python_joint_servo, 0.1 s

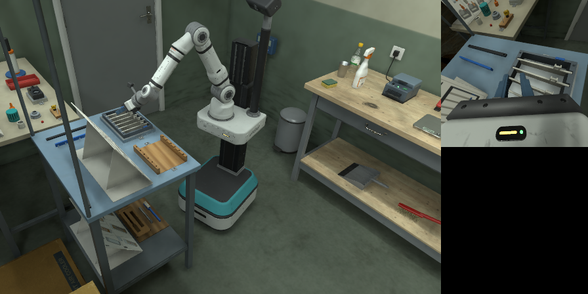R joints 22 22 118 -91 35 -43, 546 -329 102, 29 -73 -62, -96 -24 -16, 23. Torso joints 425. Base. Camera 1565 912 1071, -68 -41 -60, -56 83 7
arm.servo_j([0.378, 0.391, 2.056, -1.596, 0.605, -0.748])
arm.gripper.move(0.023)
torso.move(0.425)
base.move(0.000, 0.000, 0.000)

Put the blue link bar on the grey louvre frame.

arm.servo_j([0.459, 0.391, 2.052, -1.918, 0.395, -0.663])
